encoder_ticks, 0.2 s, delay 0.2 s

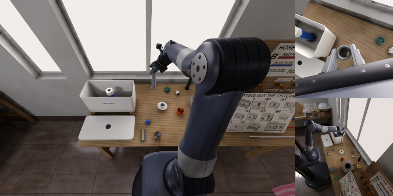R joints -5 26 81 24 47 133, 598 116 357, 42 33 -85, 64 -77 1, 33. Torso joints 532. Base. Camera 17 154 802, 63 0 -77, 0 -100 0
1988,2348,2973,2319,2583,3563,33,532,0,0,2048

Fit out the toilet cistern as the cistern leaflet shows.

1869,2369,2875,2279,2650,3638,20,532,0,0,2048
